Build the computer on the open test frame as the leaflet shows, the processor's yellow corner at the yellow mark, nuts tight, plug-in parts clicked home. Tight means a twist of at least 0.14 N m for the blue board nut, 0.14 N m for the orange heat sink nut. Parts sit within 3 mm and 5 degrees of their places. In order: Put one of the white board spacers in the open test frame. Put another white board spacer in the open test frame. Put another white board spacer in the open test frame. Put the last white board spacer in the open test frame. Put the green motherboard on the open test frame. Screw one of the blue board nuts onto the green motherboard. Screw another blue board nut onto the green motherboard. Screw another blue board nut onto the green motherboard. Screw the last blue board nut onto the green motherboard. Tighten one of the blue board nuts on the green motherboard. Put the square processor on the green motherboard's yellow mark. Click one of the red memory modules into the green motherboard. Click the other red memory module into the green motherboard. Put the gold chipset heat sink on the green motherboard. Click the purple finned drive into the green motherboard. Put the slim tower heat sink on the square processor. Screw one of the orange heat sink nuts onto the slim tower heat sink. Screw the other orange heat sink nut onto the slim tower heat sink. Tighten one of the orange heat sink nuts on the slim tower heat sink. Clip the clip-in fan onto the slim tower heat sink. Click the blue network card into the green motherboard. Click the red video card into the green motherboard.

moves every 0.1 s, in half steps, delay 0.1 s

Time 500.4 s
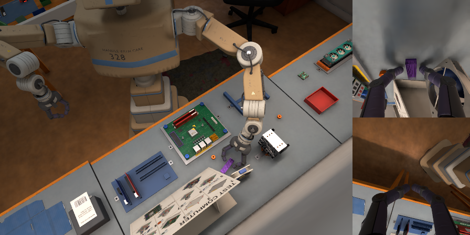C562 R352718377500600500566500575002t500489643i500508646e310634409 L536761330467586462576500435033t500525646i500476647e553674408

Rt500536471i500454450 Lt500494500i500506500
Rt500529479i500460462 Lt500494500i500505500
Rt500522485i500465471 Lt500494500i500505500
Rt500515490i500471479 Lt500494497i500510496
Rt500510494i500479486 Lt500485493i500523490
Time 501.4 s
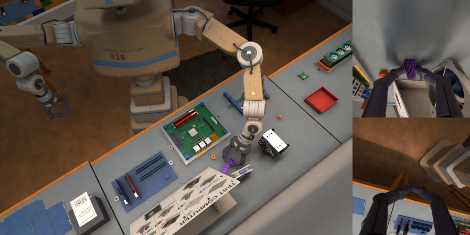C562 R352718377500600500566500575000t500492641i500506645e310634409 L536761330467586462576500435016t500515645i500483646e553674408

Rt500511495i500484491
Rt500528483i500461469
Rt500537469i500453446
Rt500531475i500457455
Rt500525481i500461464
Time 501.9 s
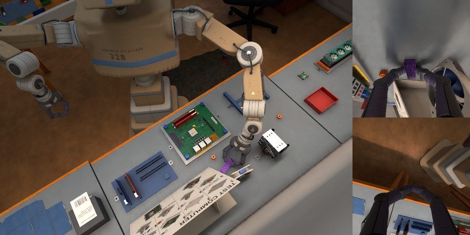C562 R352718377500600500566500575000t500496640i500505644e310634409 L536761330467586462576500435016t500515645i500483646e553674408

Rt500518487i500467473
Rt500512492i500473481
Rt500507495i500481488 L500494502
Rt500502499i500489495 L500486502
Rt500497502i500498500 L498472504500498500500
Rt500494503i500504503 L491456507500492500500
L477442515500482500500
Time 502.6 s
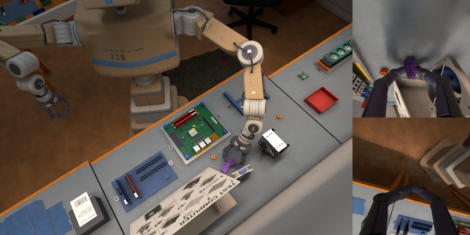C562 R352718377500600500566500575000t500494640i500505644e310634409 L536759330467586462576500435016t500515645i500483646e554672409

Rt500503499i500494497 L454432525500468500500e526460534
Rt500522487i500469477 L429434537500456500500e520464531
Rt500536474i500454453 L409448548500450500500e505474510
Rt500534472i500456451 L392462555500446500500e485478483
Rt500527479i500460462 L384472557502444500500e455476447
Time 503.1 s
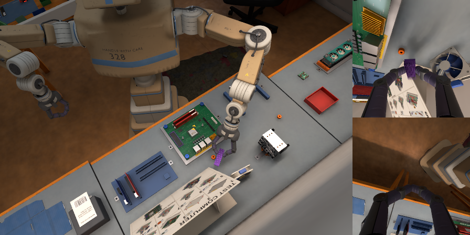C562 R352718377500600500566500575000t500495640i500504643e310634408 L523744337481586453592500462016t500515645i500483646e559664416

Rt500521484i500465470 L382478558502444500500e421470417
Rt500514490i500471478 L384478555500446500500e384456400
Rt500509494i500478485 L382486556500444500500e339438395
Rt500504498i500486492 L386498557502444500500e295428412
Rt500500501i500495499 L396518553502444500500e279444441
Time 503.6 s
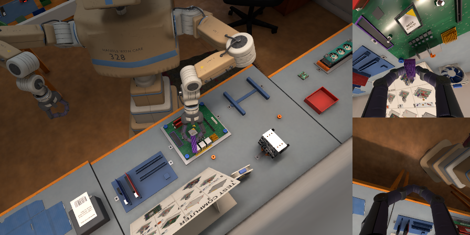C562 R352718377500600500566500575000t500496639i500505643e310634409 L493739351505586450599501511016t500515645i500483646e535653396

Rt500494503i500504503 L415542544500444500500e298484469
Rt500495503 L440554532500452500500e344514488
L467550520500466500500e402526498
Rt500514494i500479488 L487536511500478502500
Rt500531480i500459465 L498516506
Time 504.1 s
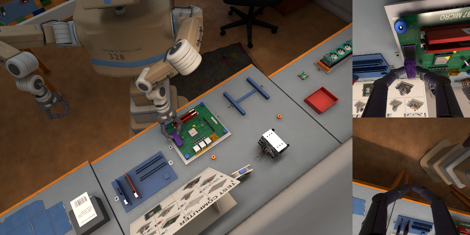C562 R351718377500600500566500575002t500490643i500508646e310634408 L474749361527586456585500552016t500515645i500483646e490649388

Rt500537469i500453447
Rt500530475i500458456
Rt500524481i500462465
Rt500517487i500468474
Rt500511492i500474482
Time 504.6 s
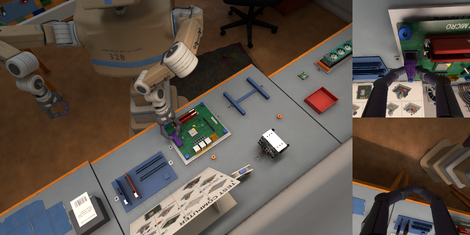C562 R351718377500600500566500575000t500498639i500505644e310634409 L474751361528586458583500555016t500515645i500483646e488651388

Rt500506496i500481489
Rt500502499i500490495
Rt500497502i500499501
Rt500495503i500504503
hold
Rt500499501i500499500
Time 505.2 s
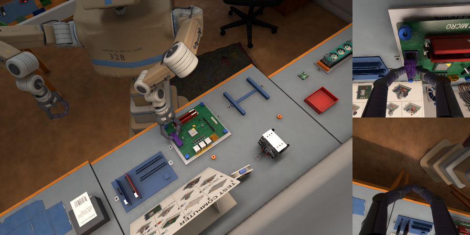C562 R351718377500600500566500575000t500491642i500507646e310634409 L474751361528586458583501555016t500515645i500483646e489651388

Rt500519489i500473481
Rt500534476i500455457 L502498502
Rt500535471i500455449 L504498502
Rt500529478i500460460
Rt500522483i500464468
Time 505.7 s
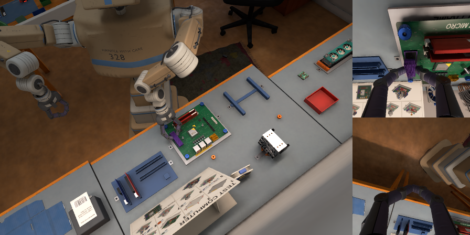C562 R351718377500600500566500575000t500497639i500504643e310634409 L474751361528586458583501555016t500515645i500483646e489651388

Rt500516489i500470477
Rt500511493i500477484
Rt500505497i500484491
Rt500501500i500493497
Rt500495503i500502502
Rt500495503i500504503
hold
Rt500508497i500487494
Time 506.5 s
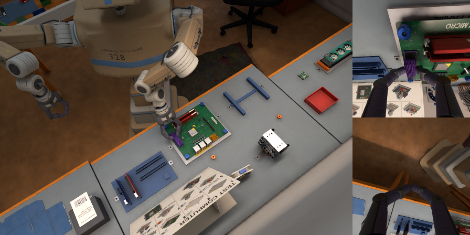C562 R351718377500600500566500575001t500490642i500508646e310634409 L474751361528586458583501555016t500515645i500483646e489651388

Rt500526485i500464472
Rt500537471i500453449 L502498502502500500500
Rt500532474i500457454 L502500500
Rt500525480i500461463 L504504500504500502500
Rt500519486i500466472 L504506500506500502500
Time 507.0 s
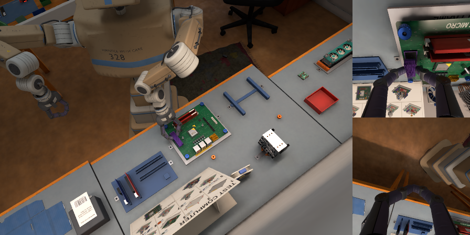C562 R351718377500600500566500575000t500497639i500505644e310634409 L474752361527587459583500555016t500515645i500483646e489651388

Rt500513491i500473480 L504506500
Rt500507495i500480487 L502508502502500502500
Rt500502498i500488494 L502508502
Rt500498501i500497499
Rt500494503i500504503
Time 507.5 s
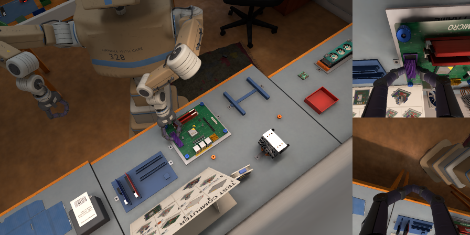C562 R351718377500600500566500575000t500494640i500505644e310634409 L474754361526588461583500555015t500515645i500483646e491653387

hold
Rt500499501i500500501
Rt500519490i500473482
Rt500534476i500455457
Rt500534472i500456451
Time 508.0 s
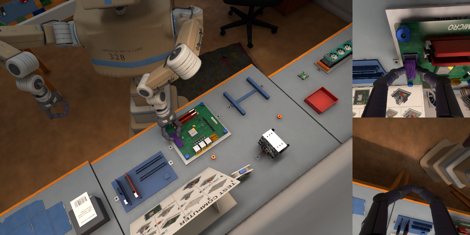C562 R351718377500600500566500575000t500494641i500504644e310634409 L474754361526588461583500555015t500515645i500483646e491653387

Rt500527479i500460461
Rt500520485i500465470
Rt500514491i500471478
Rt500508495i500479486
Rt500503498i500486492
Rt500498501i500495498
Rt500494504i500504503
Rt500495503
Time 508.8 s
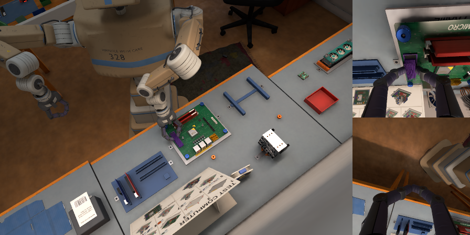C562 R351718377500600500566500575000t500494639i500505644e310634409 L474754361526588461583500555015t500515645i500483646e491653387

hold
Rt500512494i500481489
Rt500529482i500460467
Rt500537470i500453447
Rt500530476i500458457 L502496502
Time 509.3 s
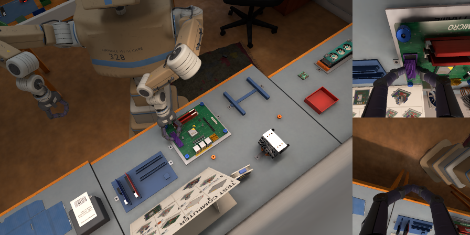C562 R351718377500600500566500575000t500494640i500504644e310634409 L474754361526588461583500555015t500515645i500483646e491653387

Rt500523482i500462466 L502490502
Rt500516488i500468474 L502484502500498500500
Rt500510493i500475482 L502482502
Rt500505496i500482489 L502486502
Rt500501500i500491496
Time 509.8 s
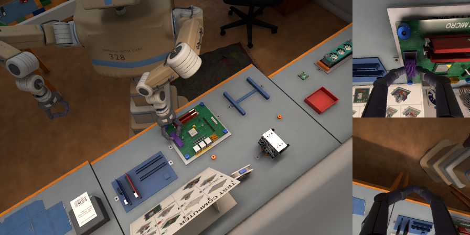C562 R351718377500600500566500575000t500497638i500505644e310634409 L474752361526588461583500556015t500515645i500483646e492651387

Rt500496502i500500501
Rt500494503i500504503
hold
Rt500505498i500492496
Rt500524487i500467475
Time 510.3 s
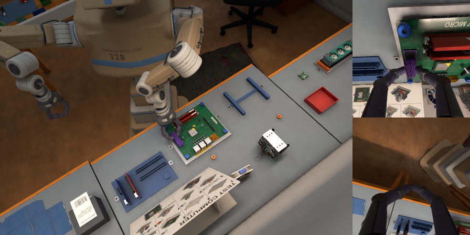C562 R351718377500600500566500575002t500490642i500508646e310634409 L474751361526588461583500556015t500515645i500483646e492651387

Rt500536473i500453451
Ri500456453 L502500502498500500500
Rt500525481i500461463 L502504502496498498500
Rt500519486i500466471 L502506502494498496500
Rt500513491i500472479 L502508502494498496500
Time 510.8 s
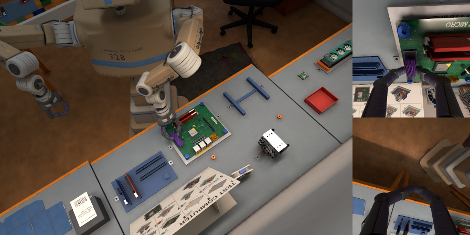C562 R351718377500600500566500575000t500498638i500505644e310634409 L474752361527588460583500556015t500515645i500483646e491651387

Rt500507495i500479487 L502508502
Rt500502499i500487494 L502508502
Rt500498501i500496499 L502504502498500500500
Rt500494504i500504503
hold
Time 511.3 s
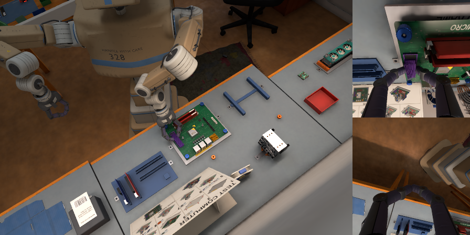C562 R351718377500600500566500575000t500494639i500506644e310634409 L474754361529586458582500557015t500515645i500483646e488654387

Ri500502502
Rt500517491i500474484
Rt500533477i500455459
Rt500535471i500455449
Rt500528478i500460460
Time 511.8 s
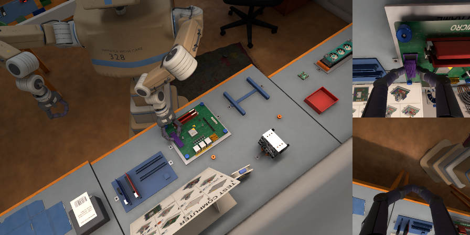C562 R351718377500600500566500575000t500495640i500504644e310634409 L474754361529586458582500557015t500515645i500483646e488654387

Rt500521485i500465469
Rt500514490i500470477
Rt500508494i500478485
Rt500503498i500485492
Rt500499501i500494498
Rt500494504i500504503
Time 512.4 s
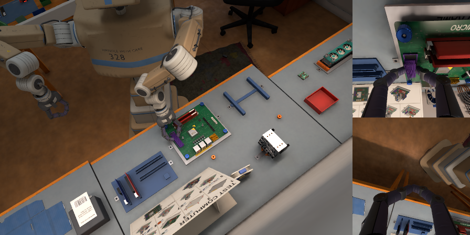C562 R351718377500600500566500575000t500495639i500505644e310634409 L474754361529586458582500557015t500515645i500483646e488654387

hold
hold
Rt500512494i500481489
Rt500529482i500460467
Rt500537469i500453446
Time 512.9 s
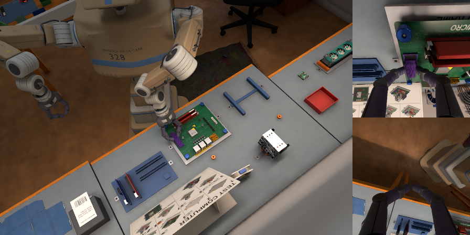C562 R351718377500600500566500575000t500492642i500506645e310634409 L474754361529586458582500557015t500515645i500483646e488654387

Rt500530475i500458456 Lt500487495i500520492
Rt500524481i500462465 Lt500499500i500502500
Rt500517488i500467474 Lt500502500i500498500
Rt500511493i500474482 Lt500503500i500496500
Rt500505497i500481489 Lt500502499
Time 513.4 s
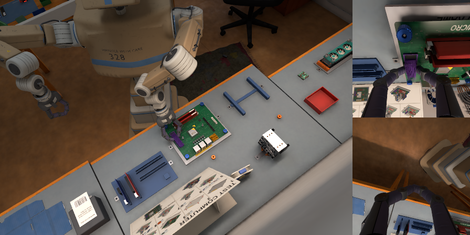C562 R351718377500600500566500575000t500498638i500506644e310634409 L474754361529586458582500557019t500517646i500482647e488654387

Rt500501499i500489495
Rt500496502i500499500
Rt500494503i500504503 Lt500501500
L502494502t500502500
Rt500503499i500494497 L502488502
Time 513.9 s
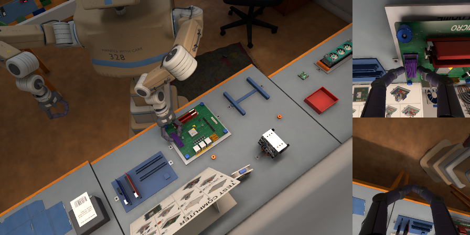C562 R351718377500600500566500575000t500492641i500506645e310634409 L474754361529586458582500557024t500519645i500479646e488654387

Rt500522487i500468476 L502482502
Rt500535474i500454453 L504478502t500501501
Rt500534473i500456452 L504480502
Rt500527480i500460462 L502488502
Rt500520485i500465470
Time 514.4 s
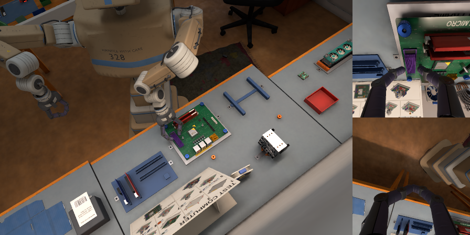C562 R351718377500600500566500575000t500497639i500505644e310634409 L475751361529586458582500557026t500522646i500479647e489651388

Rt500514490i500471478
Rt500508494i500478485
Rt500503498i500485492 L502498502t500494500i500505500
Rt500499501i500494498 L502498498502500502500
Rt500494504i500504503 L502496494t500494500i500505500
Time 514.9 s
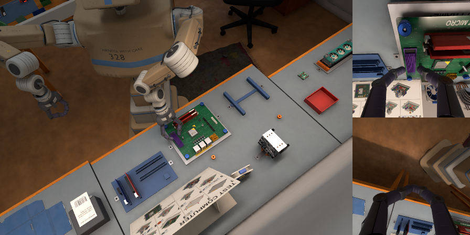C562 R351718377500600500566500575000t500495639i500505644e310634409 L474750361529586458582500557022t500519646i500481647e489651388

L502496496502500502500t500494500i500505500
Lt500494500i500505500
Rt500510495i500484491 L502498502t500494500i500505500
Rt500528483i500462470 Lt500494500i500505500
Rt500536472i500454451 Lt500494500i500505500
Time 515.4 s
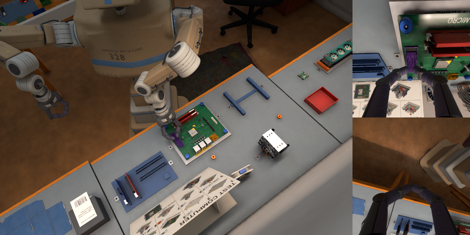C562 R351718377500600500566500575000t500493641i500504644e310634409 L475750360528587459582500557005t500510646i500488647e490651388

Rt500528479i500460462 Li500505500
Rt500521485i500465471 Li500505500
Rt500515490i500471479 L502500502t500496498i500504498
Rt500509494i500478486 L502508502t500486493i500520490
Rt500503498i500486493 L502514502t500493496i500510495
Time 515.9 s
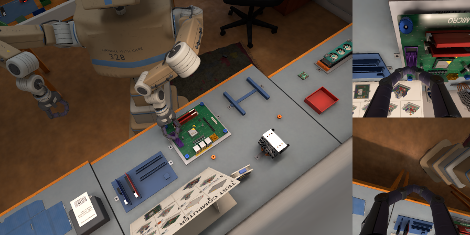C562 R351718377500600500566500575000t500497639i500506644e310634409 L475751360528587459582500557000t500505646i500492647e491651388

Rt500498501i500495499 L502518502t500497498i500505498
Rt500494503i500504503 L502524502t500486493i500521489
L502528502t500471481i500541469
Rt500499501i500500501 Lt500460465i500553444
Rt500519490i500473481 L500520502
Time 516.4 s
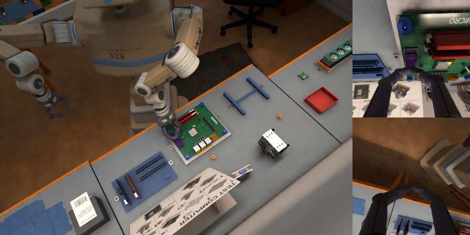C562 R351718377500600500566500575002t500490642i500508646e310634408 L475752360529586458582500557000t500503644i500493645e490653387

Rt500534476i500455457 L498510502t500461467i500552446
Rt500535471i500455448 L498500502i500552447
Rt500528477i500459458 L498492502
Rt500521483i500464467
Rt500515490i500469476 Li500552446
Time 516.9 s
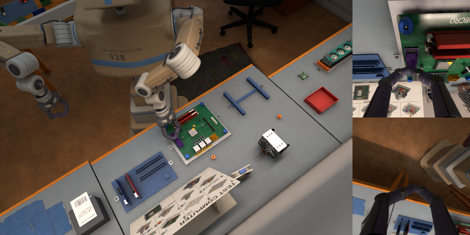C562 R351718377500600500566500575000t500498638i500505644e310634408 L475751359528587459582500557000t500502643i500493645e491652387

Rt500509494i500476484
Rt500504498i500484491
Rt500499501i500492497
Rt500495503i500501502 L502502502
Rt500494503i500504503 L502508504
Rt500496502i500503502 L502514504t500466472i500549454
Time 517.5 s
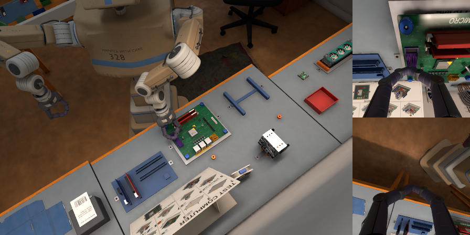C562 R351718377500600500566500575000t500493640i500506645e310634409 L475751360528587459582500557000t500502643i500493645e491652387

Rt500506498i500490495 L502518504t500464470i500551450
Rt500525486i500465474 L502526504t500462468i500552447
Rt500537472i500453450 L502532504e490518497
Rt500531477i500458459 Le490520497
Rt500523483i500463468 L502530502
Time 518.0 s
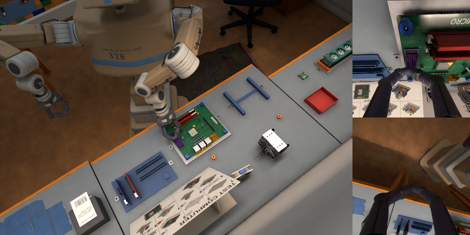C562 R351718377500600500566500575000t500496640i500505644e310634408 L475752360529586458582500557000t500502643i500493644e490653387

Rt500516489i500469476 L502520502
Rt500510493i500476484 L502510504
Rt500504497i500484491 L502500504
Rt500499500i500493497 L502492504
Rt500494503i500503502 L502492504
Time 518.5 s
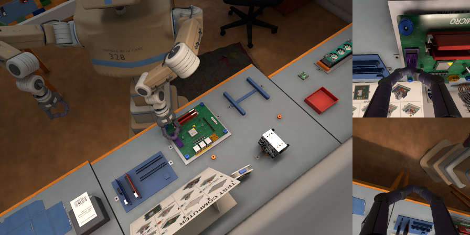C562 R351718377500600500566500575000t500496640i500505644e310634408 L475752360528587459582500557000t500502643i500493644e490652387

Li500552446
Rt500496502i500503502
Rt500507498i500490495
Rt500525485i500466474
Rt500537472i500453450
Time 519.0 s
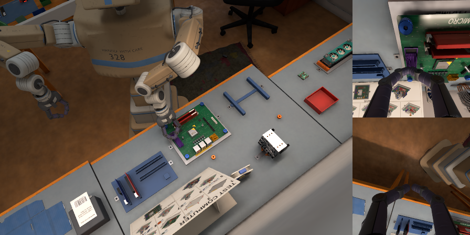C562 R351718377500600500566500575000t500491642i500506646e310634409 L475751360528587459582500557000t500502643i500493645e490651387

Rt500533474i500456454
Rt500526480i500461464 Lt500466472i500550453
Rt500519486i500466472 Lt500470477i500545461
Rt500514491i500472481 Lt500475482i500539470
Rt500508495i500480488 Lt500481487i500532478
Rt500502498i500489494 Lt500487491i500525485
Rt500497501i500498499 Lt500493495i500516492
Rt500494503i500504503 Lt500499498i500506497
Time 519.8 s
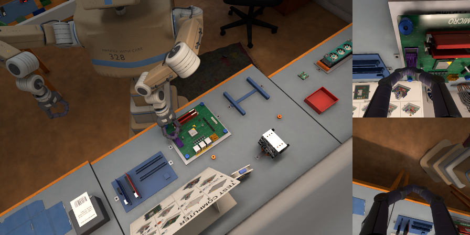C562 R351718377500600500566500575000t500495640i500505644e310634409 L475751360528587459582500557000t500503643i500493645e490651388

Lt500502500i500499500
Rt500501500i500497499 Lt500509502i500493503
Rt500521488i500470478 Lt500506502i500496503
Rt500535474i500454454 Li500498502
Rt500534471i500455450 Li500503500
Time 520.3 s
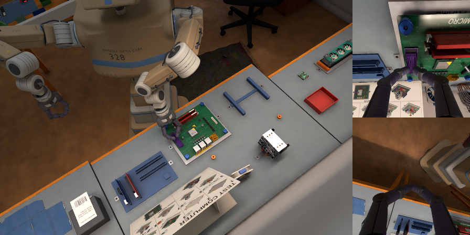C562 R351718377500600500566500575000t500493641i500504644e310634409 L475751360528587459582500557006t500512645i500489647e490651388

Rt500528478i500460460 Lt500499500i500504500
Rt500521484i500465469
Rt500515490i500471477 Lt500498498i500507496
Rt500509494i500477485 Lt500480488i500532478
Rt500504498i500485492 Lt500466475i500547455
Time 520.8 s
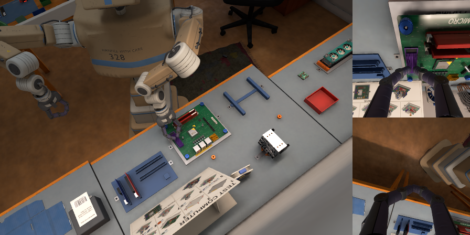C562 R351718377500600500566500575000t500497638i500505643e310634409 L475751360528587459582500557001t500511645i500494647e490651388

Rt500499501i500493498 Lt500464471i500547449
Rt500495504i500503503 Lt500470477i500542459
Rt500495503i500504503 Lt500476483i500536468
Ri500503502 Lt500482488i500530476
Rt500508496i500487493 L502498500t500487492i500523484
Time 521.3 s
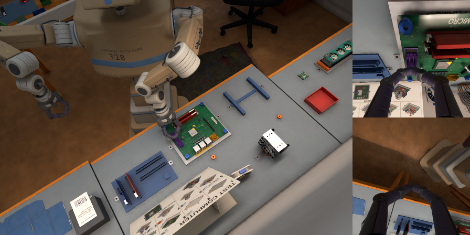C562 R351718377500600500566500575000t500491642i500508646e310634409 L475751360528587459582500557000t500507642i500498643e490651387

Rt500526484i500463471 L504498496t500493496i500514491
Rt500536471i500453449 L508498495t500499499i500505497
Rt500529478i500459461 L509500493t500505501i500496502
Rt500522484i500465470 L509502493t500506502i500494503
Rt500515490i500471478 L506502496i500495502
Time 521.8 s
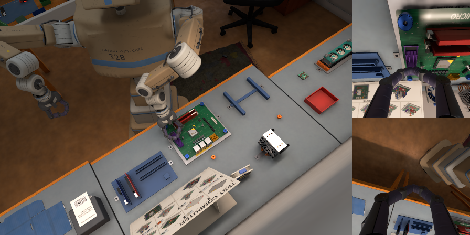C562 R351718377500600500566500575000t500497639i500505644e310634409 L476751358528587459582500557000t500511642i500497643e491651387

Rt500509494i500478485 L504502500t500492497i500511494
Rt500504497i500486492 L502502502t500473485i500533474
Rt500499501i500494498 Lt500462471i500546451
Rt500494503i500504503 Lt500463471i500544452
Lt500463472i500543454
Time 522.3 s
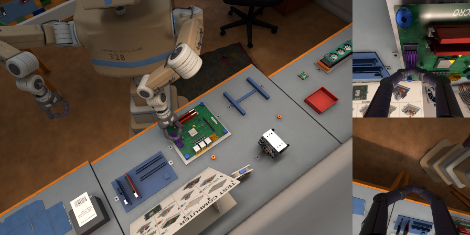C562 R351718377500600500566500575000t500494640i500505644e310634409 L476752358528587459582500557000t500510642i500500641e492652387

Li500544454
Rt500515492i500477485 L498500502t500463472
Rt500532479i500457462 L498502504
Rt500536470i500454447 L498500506
Rt500529477i500458458 L495500508t500462472i500545454
